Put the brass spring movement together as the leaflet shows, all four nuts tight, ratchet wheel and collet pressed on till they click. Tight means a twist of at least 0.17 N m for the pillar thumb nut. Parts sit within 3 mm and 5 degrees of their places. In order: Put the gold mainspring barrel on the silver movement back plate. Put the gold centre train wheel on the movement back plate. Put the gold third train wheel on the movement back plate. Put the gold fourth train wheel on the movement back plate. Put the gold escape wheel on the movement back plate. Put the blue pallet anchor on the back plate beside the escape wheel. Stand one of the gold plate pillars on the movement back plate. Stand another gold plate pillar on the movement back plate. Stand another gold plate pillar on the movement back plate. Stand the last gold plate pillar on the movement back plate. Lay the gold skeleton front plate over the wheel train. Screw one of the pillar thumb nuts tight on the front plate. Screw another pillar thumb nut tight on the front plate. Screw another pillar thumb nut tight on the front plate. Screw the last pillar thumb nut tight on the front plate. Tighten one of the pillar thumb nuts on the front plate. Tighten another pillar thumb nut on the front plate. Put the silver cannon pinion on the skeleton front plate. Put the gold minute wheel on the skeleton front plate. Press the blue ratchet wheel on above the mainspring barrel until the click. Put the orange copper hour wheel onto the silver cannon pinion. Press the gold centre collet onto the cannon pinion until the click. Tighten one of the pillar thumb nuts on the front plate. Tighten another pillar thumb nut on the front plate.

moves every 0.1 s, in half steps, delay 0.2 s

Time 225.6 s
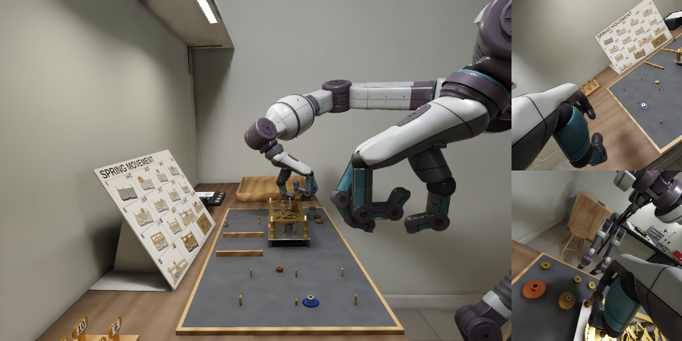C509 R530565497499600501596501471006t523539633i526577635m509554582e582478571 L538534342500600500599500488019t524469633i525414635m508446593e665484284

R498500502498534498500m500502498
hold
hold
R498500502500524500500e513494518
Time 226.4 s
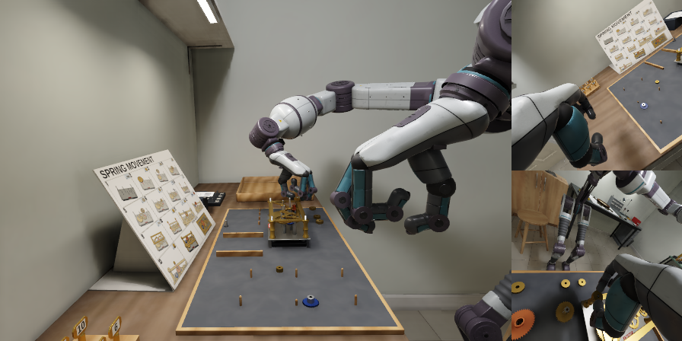C509 R530565497500600501571500430007t521539633i527577635m509556578e588478580 L538534342500600500599500488019t524469633i525414635m508446593e665484284

Rt507520491
Rt506515493i503484492
Rt502505498i501494498
R500502502t500499500i499500500
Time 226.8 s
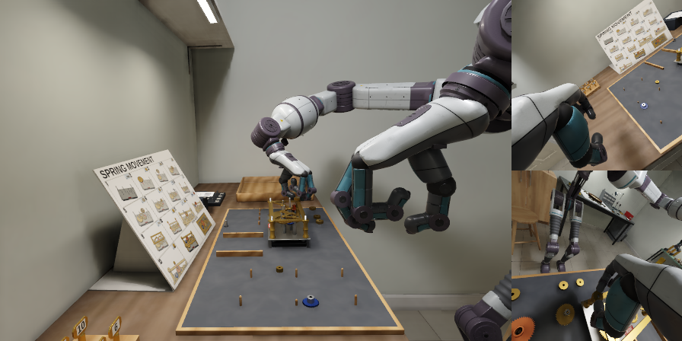C509 R530565497500600501570500428007t521539633i527577635m509556578e589478581 L538534342500600500599500488019t524469633i525414635m508446593e665484284

Ri499501500
Rt500499500
Rt500499500i500501500
Rt500497500i500502499
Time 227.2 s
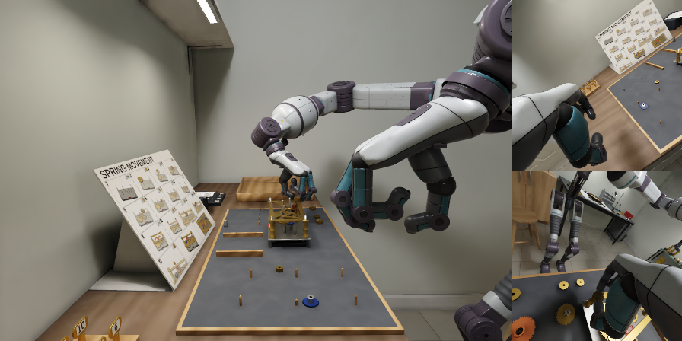C509 R530565497500600501569500428010t521537633i526579636m509556578e589478581 L538534342500600500599500488019t524469633i525414635m508446593e665484284

Rt501495500i499505499m500499504
Rt502495500i499505499m500499507
Rt503498500m500501508
Ri500500501m500500507
Rt501501501m500500507
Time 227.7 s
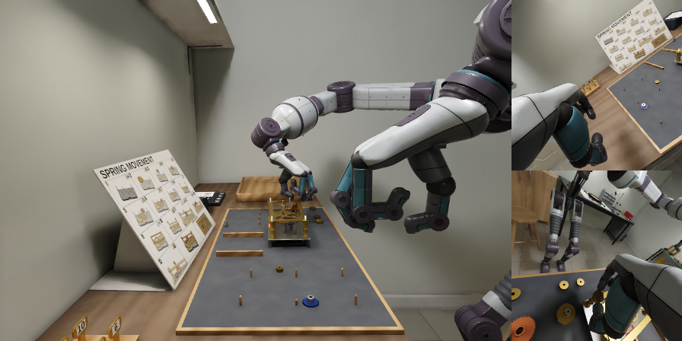C509 R530565497500600500569500428017t522532633i526584635m509555583e589478581 L538534342500600500599500488019t524469633i525414635m508446593e665484284

Ri500499500m500499505
Rm500499504
Rt501501500
hold
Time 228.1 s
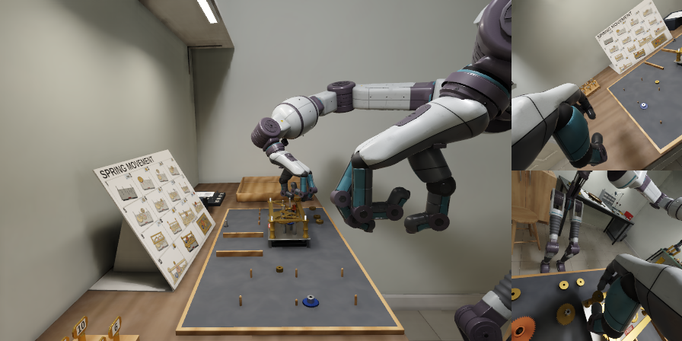C509 R530565497500600500569500428016t523533634i526583635m509555592e589478581 L538534342500600500599500488019t524469633i525414635m508446593e665484284

hold
Rt500503500i500497501
R500500498t500504500i501495501
Rt500504500i501495500
Ri501494500
Rt500497500i500497500
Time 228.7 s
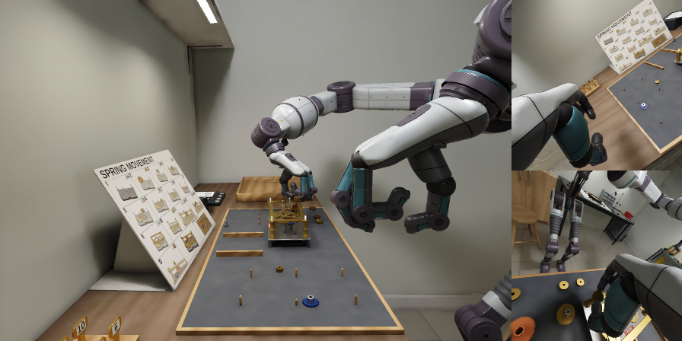C509 R530565497500600500569500428011t524536634i526580636m509554593e588478581 L538534342500600500599500488019t524469633i525414635m508446593e665484284

Rt500505497i501493497m500500499
Rt502514493i503486492m500499496
R498500502t502521490i504481488
Rm500500496
Rt502520491i503480489m500500496
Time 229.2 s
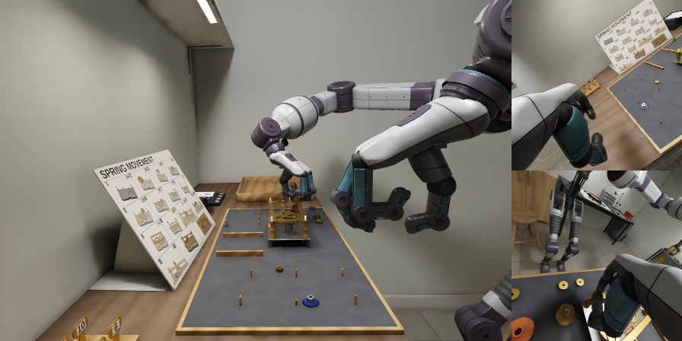C509 R530565497500600501569500428007t524538632i527576635m509554590e588478581 L538534342500600500599500488019t524469633i525414635m508446593e665484284

R500498500498500500500m500500496
Rm500500496
R500500502500504500500m500500496
R500500502500522500500
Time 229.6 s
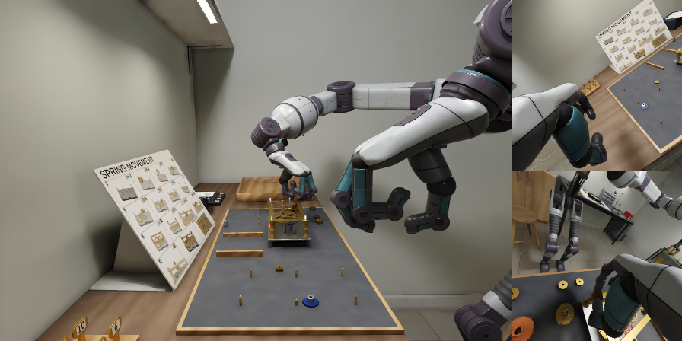C509 R529565497500600500569500428006t524539632i532576635m509554585e589478581 L538534342500600500599500488019t524469633i525414635m508446593e665484284

R501500504500542500500t504519491i498480489m500500496
R501500504498554498500e536488541
R500500502498552498500
R498500500498534500500t507520491m500502499
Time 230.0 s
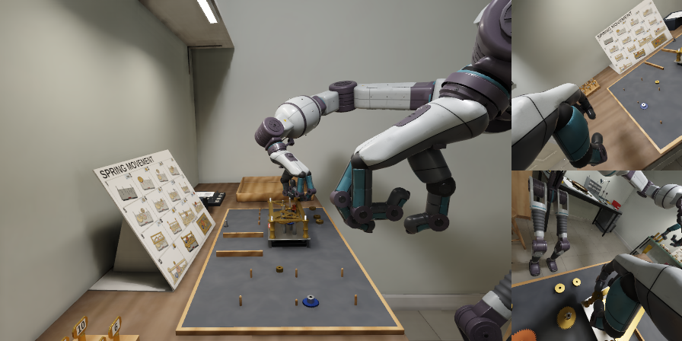C509 R530565497500600501547501412006t521539632i527576635m509554580e593476587 L538534342500600500599500488019t524469633i525414635m508446593e665484284

R498500500
hold
hold
R498500500498524500500
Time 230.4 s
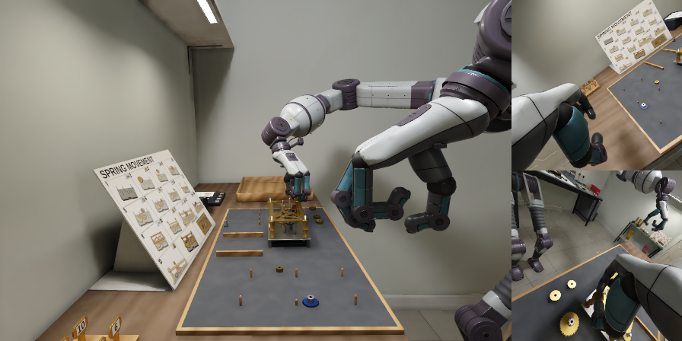C509 R530565497500600501534501406007t521539632i526576635m509556579e596475589 L538534342500600500599500488019t524469633i525414635m508446593e665484284

R498500502498544498500
R498500502498534498500
hold
R498500500498504500500
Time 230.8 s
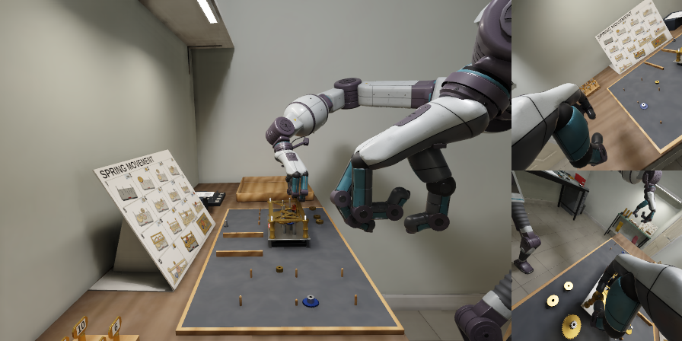C509 R530565497500600501515501401007t520539632i527576635m509556579e600474593 L538534342500600500599500488019t524469633i525414635m508446593e665484284

Rt509520490i503481489m500500499
Rt507515493i502485492
Rt503505498i501494498m500499500
Rt500499500i501500500m500500501
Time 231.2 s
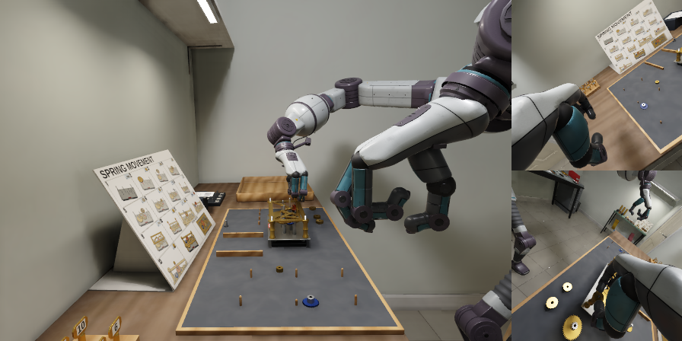C509 R530565497500600501514501401007t520538632i526576635m509556578e600474593 L538534342500600500599500488019t524469633i525414635m508446593e665484284

hold
Rt500499500i500501500
Rt500499500
Rt500497500i499502499
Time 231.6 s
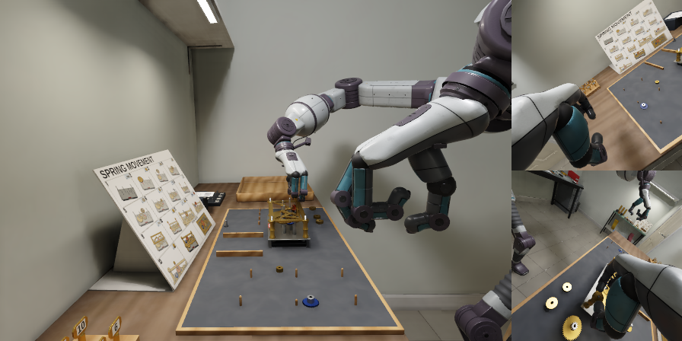C509 R529565497500600500514500401010t520537633i527578636m509556579e600474593 L538534342500600500599500488019t524469633i525414635m508446593e665484284

Rt501494501i499506499m500499504
Rt503495500i499507499m500499508
Rt503498501i499504500m500498509
Rt503501500m500500507
Ri500499500m500500505
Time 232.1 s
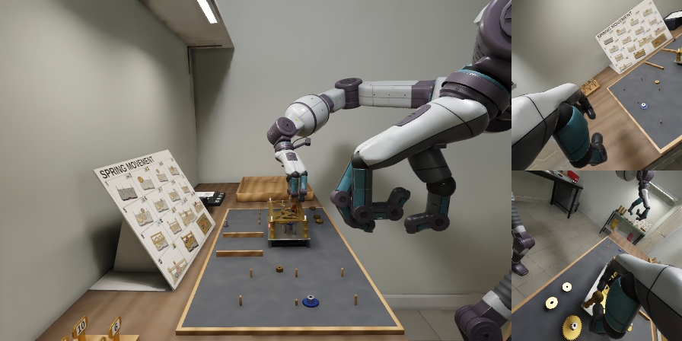C509 R529565497500600500514500401018t522531633i526584635m509555585e600474593 L538534342500600500599500488019t524469633i525414635m508446593e665484284

Rm500500504
Rt500501500
hold
hold
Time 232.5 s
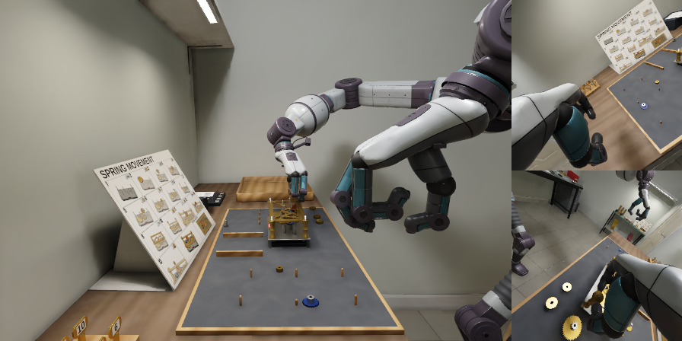C509 R529565497500600500514500401016t524532633i526584635m509554591e600474593 L538534342500600500599500488019t524469633i525414635m508446593e665484284

R500486500t500498500i499502500 Lt500502500i500499500
R500468500
R501446504500494500500i500501500
R501436508500486500500 L500498500i500499500
